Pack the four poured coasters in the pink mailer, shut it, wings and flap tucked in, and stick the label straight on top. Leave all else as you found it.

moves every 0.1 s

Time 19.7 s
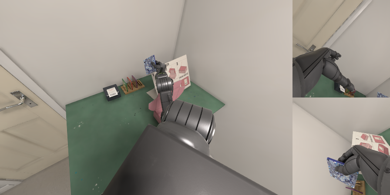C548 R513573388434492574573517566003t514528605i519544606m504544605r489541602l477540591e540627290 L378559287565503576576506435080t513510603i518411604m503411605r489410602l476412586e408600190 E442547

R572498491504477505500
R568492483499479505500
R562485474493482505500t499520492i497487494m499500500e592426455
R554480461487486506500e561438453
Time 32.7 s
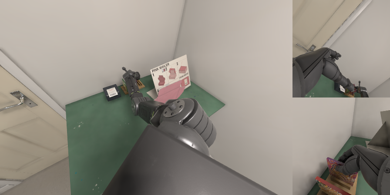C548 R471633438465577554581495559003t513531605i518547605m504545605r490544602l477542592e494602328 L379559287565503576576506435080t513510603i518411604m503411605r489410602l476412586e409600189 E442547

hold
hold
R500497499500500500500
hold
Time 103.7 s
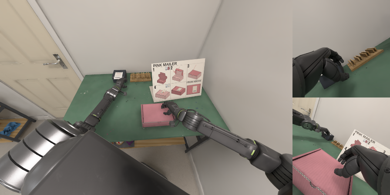C551 R526629332465590527478464591022t513522605i518556605m503556605r489557602l477559592e604588250 L454642407525572565500567426034t513484605i518437605m503437606r489437602l477436592e426616290 E528550

L459503516516484511500
L460503514516484512500
L463503513515485511500
L475503508511489508500
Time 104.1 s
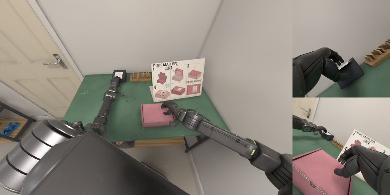C551 R526629332465590527478464591022t513522605i518556605m503556605r489557602l477559592e604588250 L439642414504560580502580440034t513484605i518437605m503437606r489437602l477436592e438620292 E528550

hold
R500499498
hold
hold
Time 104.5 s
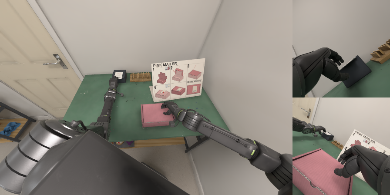C551 R526629332465590527478464591022t513522605i518556605m503556605r489557602l477559592e604588250 L435643415498556583502583444034t513484605i518437605m503437606r489437602l477436592e442620294 E528550

hold
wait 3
L501498498
hold
hold
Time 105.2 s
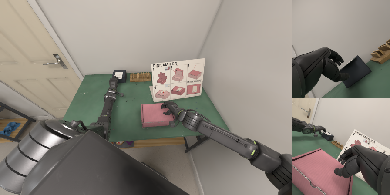C551 R526629332465590527478464591022t513522605i518556605m503556605r489557602l477559592e604588250 L436643415497556583502583444034t513484605i518437605m503437606r489437602l477436592e442620294 E528550

L501499499
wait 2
Re498506497
Re492521489
Re485537481
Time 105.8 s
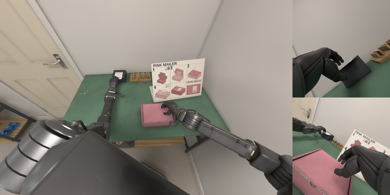C551 R526629332465590527478464591022t513522605i518556605m503556605r489557602l477559592e603590249 L436643415497556583502583444034t513484605i518437605m503437606r489437602l477436592e443620294 E528550

Re478546476
Re471549475
Re464549474
Re457548475
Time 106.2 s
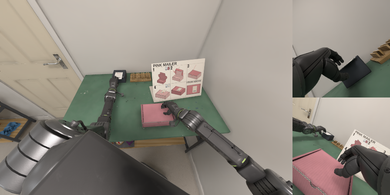C551 R526629332465590526477465591022t513522605i518556605m503556605r489557602l477559592e595605241 L436643415497556583502583444034t513484605i518437605m503437606r489437602l477436592e443620294 E528550

Re449546476
R501500499501500500500e441543478
Re443535483
hold
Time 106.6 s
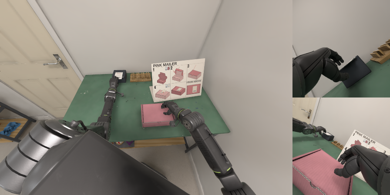C551 R526629332465590527477464591022t513522605i518556605m503556605r489557602l477559592e578619234 L436643415497556583502583444034t513484605i518437605m503437606r489437602l477436592e443620294 E528550

R500500498
hold
hold
hold
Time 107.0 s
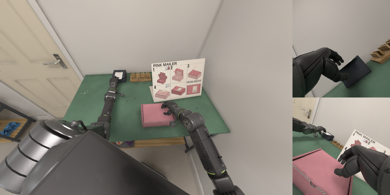C551 R526629332465590527477464591022t513522605i518556605m503556605r489557602l477559592e573622233 L436643415497556583502583444034t513484605i518437605m503437606r489437602l477436592e443620294 E528550

hold
L500499510t500495500i500504500m500505500r500505500l500503500
L500499521t500494500m500506500l500504500
L500498530i500505500m500506500r500505500
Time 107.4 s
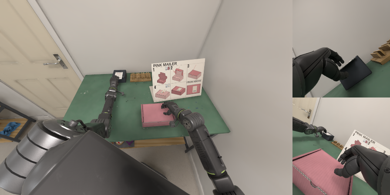C551 R526629332465590527477464590022t513522605i518556605m503556605r489557602l477559592e573622233 L436643419498556583502583444025t513479605i518441605m503442606r489442602l477439592e443618298 E528550

L499498530t500495500i500505500m500506500r500506500l500504500
L500498521t500496500i500504500m500506500r500506500l500505500
Lt500496500i500505500m500506500r500506500l500505500
Lt500496500i500505500m500506499r500506500l500506500
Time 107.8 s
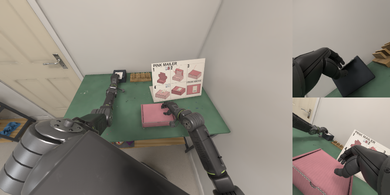C551 R526629331465590527477464591022t513522605i518556605m503556605r489557602l477559592e573622232 L436643426497556583502583444014t513474605i518447605m503449606r489449602l477445592e444611308 E528550

Lt499495500i500505500m500506500r500506500l500506500
Lt499495500i500505500m500500499r500506500l500506500
L500499499t500495500i500505500r500506500l500506500
Lt500495500i500505500r500503500l500506500
